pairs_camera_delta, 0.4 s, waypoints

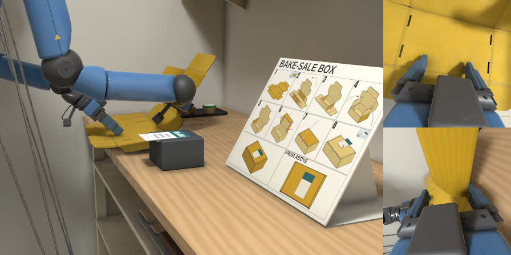R -67 -76 1515, -19 12 97, 87 48 11, 94. L -249 1 1580, 69 63 35, 31 19 -93, 94. Base. Camera 1196, -1 -98 -20

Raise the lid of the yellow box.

R: position x=-30 y=+6 z=-13 rotation rx=+1.3 ry=-5.1 rz=-16.6 grip=-1 | L: position x=+0 y=+9 z=+2 rotation rx=-0.1 ry=-0.4 rz=+1.1 grip=+1 | base forward=+0 left=+0 turn_left=+0.0
